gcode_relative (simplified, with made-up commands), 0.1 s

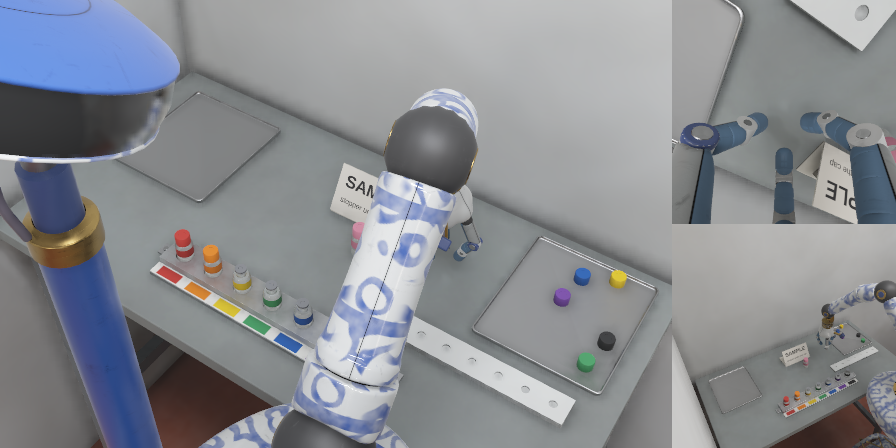R 562 111 83, 9 -5 -99, 2 100 -5, 35, tips 0 -26 147, 22 13 146, -22 13 146. Base. Camera -327 -278 1134, 57 39 -72, 55 -83 0

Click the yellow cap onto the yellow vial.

G91 G1 X13.1 Y-19.9 Z-1.4 A0.0 B-0.2 C2.0 S35.9
